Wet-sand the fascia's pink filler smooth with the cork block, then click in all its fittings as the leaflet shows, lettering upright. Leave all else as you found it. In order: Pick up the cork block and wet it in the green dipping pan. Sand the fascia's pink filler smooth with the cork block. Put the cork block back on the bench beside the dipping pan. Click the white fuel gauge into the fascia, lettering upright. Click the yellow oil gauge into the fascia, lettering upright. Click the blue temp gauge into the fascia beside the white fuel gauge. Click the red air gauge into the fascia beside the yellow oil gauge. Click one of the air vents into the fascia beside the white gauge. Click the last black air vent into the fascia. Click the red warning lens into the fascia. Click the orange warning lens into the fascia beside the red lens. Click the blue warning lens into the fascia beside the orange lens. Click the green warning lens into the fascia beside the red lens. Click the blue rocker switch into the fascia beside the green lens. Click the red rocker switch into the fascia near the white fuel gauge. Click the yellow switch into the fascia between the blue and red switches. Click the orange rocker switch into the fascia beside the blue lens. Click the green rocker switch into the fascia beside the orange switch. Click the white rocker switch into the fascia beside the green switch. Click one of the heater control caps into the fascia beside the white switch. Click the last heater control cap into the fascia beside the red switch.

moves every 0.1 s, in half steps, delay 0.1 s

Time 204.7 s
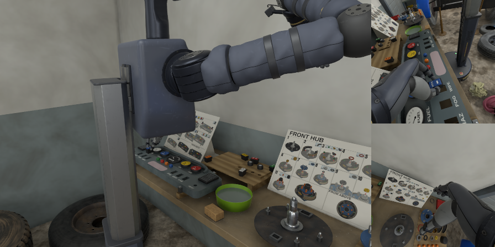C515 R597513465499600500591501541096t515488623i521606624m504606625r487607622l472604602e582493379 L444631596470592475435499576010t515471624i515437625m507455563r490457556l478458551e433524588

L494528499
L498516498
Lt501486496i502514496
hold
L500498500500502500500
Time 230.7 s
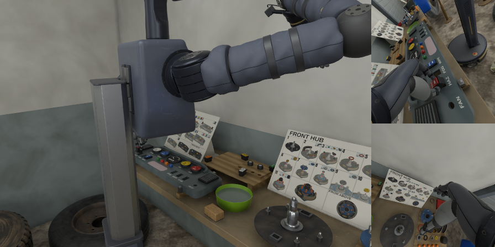C515 R597513465499600500591501541096t515488623i521606624m504606625r487607622l472604602e582493379 L428634612500600500433500575010t515471623i515437625m507455563r490457556l478458551e410550565

hold
hold
hold
L498502498505502494500
L498504496511504485500
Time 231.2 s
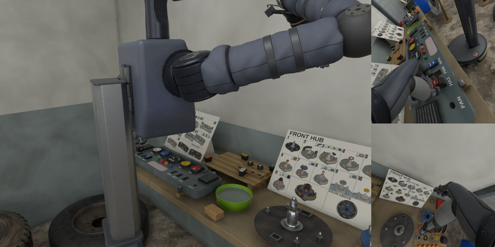C515 R597513465499600499591501541096t515488623i521606624m504606625r487607622l472604602e581493379 L428634612502600502434500575010t515471623i515437625m507455563r490457556l478458551e409550565

L496506494514504479500
L496508496518504476500
L496508498520504474500
L496508496518502474500e488512475
L498508496514502481500
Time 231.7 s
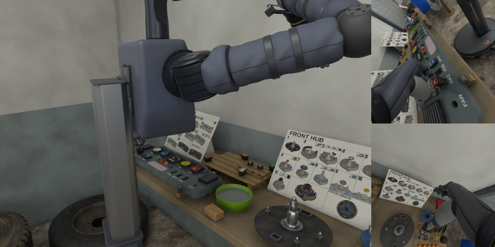C515 R597513465499600500591501541096t515488623i521606624m504606625r487607622l472604602e582493379 L428636612524596517437503577010t516471623i515437625m507455563r490457556l478458551e405553558

L500504498509502487500
L500502500505502494500t501487496
L500502500504500496500
L500502500502500498500
hold
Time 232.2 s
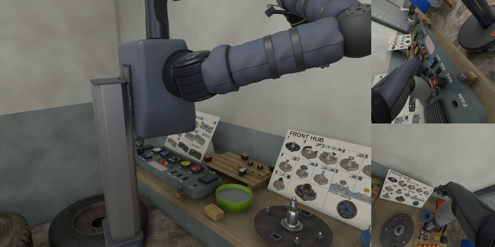C515 R597513465499600499591501541096t515488623i521606624m504606625r487607622l472604602e582493379 L429637612531593521438503578010t515471623i515437625m507455563r490457556l478458551e405555556

hold
L498500498500500498500
L500502498
L500506498
L500508498
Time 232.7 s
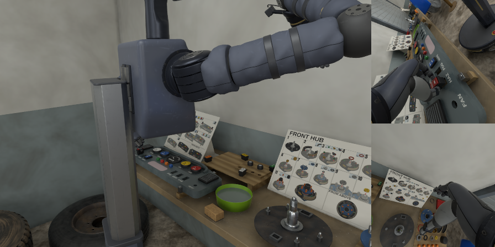C515 R597513465499600500591501541096t515488623i521606624m504606625r487607622l472604602e582493379 L428637612532592521438503578010t515471623i515437625m507455563r490457556l478458551e405555556

L500512500
L500516500
L500516500
L500512500
L500506500
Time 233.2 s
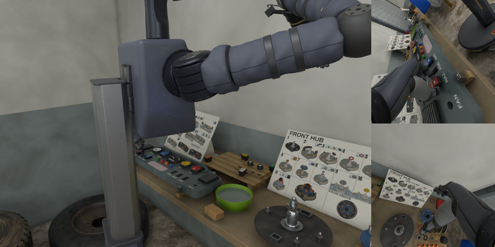C515 R597513465499600500591501541096t515488623i521606624m504606625r487607622l472604602e582493379 L428641612532592521438504578010t515471623i515437625m507455563r490457556l478458551e408557557

hold
hold
hold
Lt500490498i501510498
Lt500497499i500503499
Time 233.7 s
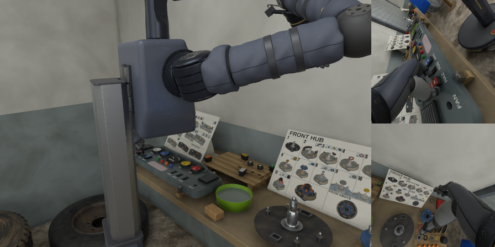C515 R597513465499600500591501541096t515488623i521606624m504606625r487607622l472604602e582493379 L428641612532592521438503578010t515471623i515437625m507455563r490457556l478458551e408557557

Lt500501500i500499500
Lt500503500i500498500
Lt500503500i500497500
Lt500503500
Lt501503500
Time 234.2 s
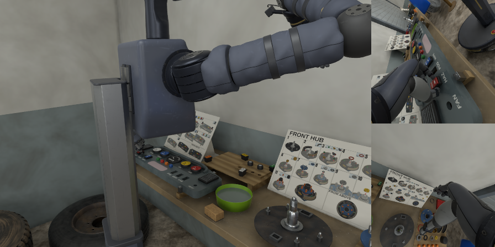C515 R597513465499600500591501541096t515488623i521606624m504606625r487607622l472604602e582493379 L428641612532592521438503578014t514473623i515433625m507455563r490457556l478458551e408557557

hold
L500498500
L500478500
L500458500i500499500m500501502r500501502l500501501
L502468500493500511500t500500501i500498500m500501505r500503503l500502504
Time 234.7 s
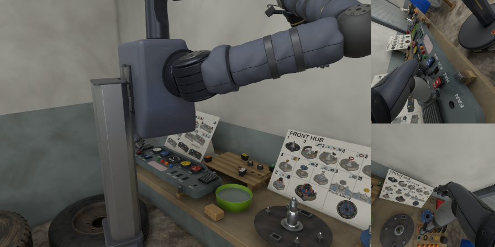C515 R597513465499600499591501541096t515488623i521606624m504606625r487607622l472604602e582493379 L428637612532592521438503578017t515476623i515432625m507455563r490457557l478458551e405555556

L504490502484500523500t500499501i500504500m499501511r500502510l501503509
L506500505480500528500t500497501r500501508
L507502507480500530500t500496500
L506504505480500530500t500496500i501505500
L504502504482500526500t500496500i501505500
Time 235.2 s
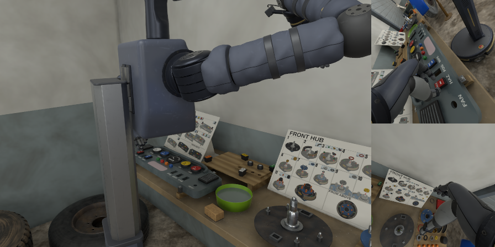C515 R597513465499600499591501541096t515488623i521606624m504606625r487607622l472604602e582493379 L429636612508600505437501578011t515472624i515437625m506456574r490460566l479461560e409551564

L500504502487500517500t499496500i500505500
L500508500t500496500i500505500
L500514500t500496500
L500518500t500496500
L500518500t500496500
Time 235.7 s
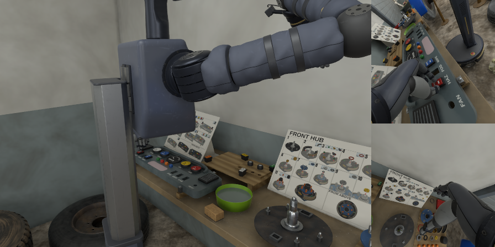C515 R597513465499600500591501541096t515488623i521606624m504606625r487607622l472604602e581493379 L429638613500600500437500578002t515467624i516443625m506456574r490460566l479461560e414552567

L498520500t500499500i500501500
L496522500t500492498i501508498m500500499r500500499l500499499
L496522502t500490497i501508498m500500497r500500498l500499498
Lt501489496i502508497r500500497l501500497
Lt501490497i502510497m500500497r500500497l501500497
